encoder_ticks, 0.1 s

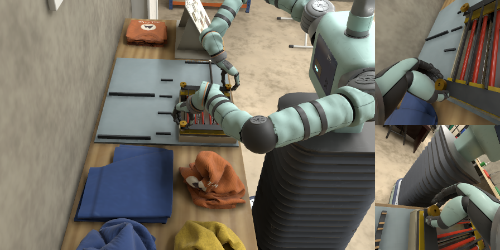R joints 89 72 -108 109 -69 73 47, 342 -242 83, 0 1 -100, -80 60 1, 28, tips 12 19 104, 21 58 105, 6 59 105. L joints 80 38 -82 94 67 -57 65, 525 -2 83, -1 0 -100, -80 60 1, 27, tips 13 -20 105, 20 -59 105, 6 -59 105. Torso joints 259. Base. Camera 562 979 927, -4 -75 -66, -100 1 5
3058,2872,819,3291,1262,2883,2577,28,12,19,104,21,58,105,6,59,105,2953,2475,1112,3114,2811,1398,2789,27,13,-20,105,20,-59,105,6,-59,105,259,0,0,2048

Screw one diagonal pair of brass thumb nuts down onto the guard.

3130,2779,759,3268,1169,3014,2349,21,12,24,104,20,54,105,6,53,104,2955,2416,1122,3129,2772,1126,3231,22,12,-24,105,20,-53,105,6,-59,106,259,0,0,2048
